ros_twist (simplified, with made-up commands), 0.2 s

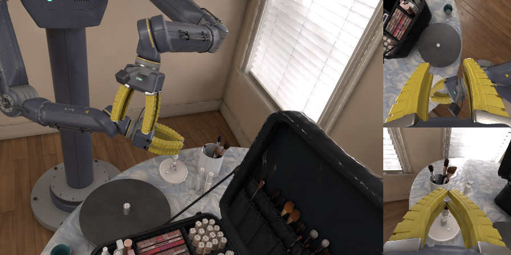R 645 188 868, 56 80 -22, 82 -58 0, 0. L 654 8 1011, 21 -29 -93, -81 -58 0, 71. Camera 1237 -259 1505, -63 50 -60, 52 84 16

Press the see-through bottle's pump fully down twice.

right_twist: {linear: {x: -0.007, y: -0.002, z: -0.028}, angular: {x: 0.00, y: 0.00, z: 0.00}}
right_gripper: {position: 0.000}
left_twist: {linear: {x: 0.000, y: 0.000, z: 0.000}, angular: {x: 0.00, y: 0.00, z: 0.00}}
left_gripper: {position: 0.070}
